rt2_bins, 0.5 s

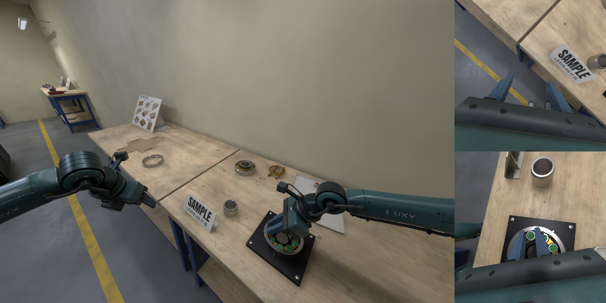R 423 -151 62, 20 52 -83, 94 -35 0, 19. L 454 257 149, 43 -9 -90, -18 -98 1, 68. Base. Head -1 29. Camera 120 -2 514, 87 -2 -49, -2 -100 0

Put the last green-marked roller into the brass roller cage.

0 128 128 123 128 128 128 221 128 128 128 128 128 128 97 128 128 128 128 128
